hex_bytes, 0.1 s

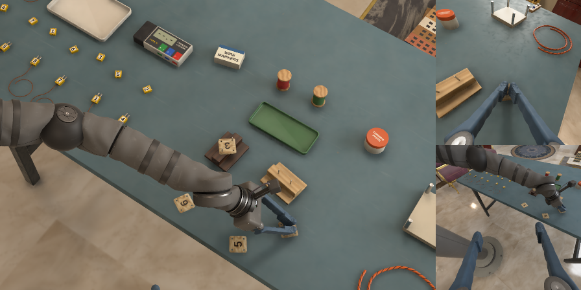R -167 1309 396, -4 67 74, 99 -6 10, 124. L 183 1556 644, 71 70 -4, -5 0 -100, 3. Camera 1575, 1 88 48, 100 -1 0

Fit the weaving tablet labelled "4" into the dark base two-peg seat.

8008008008008008000007A37CC79B800800800F44
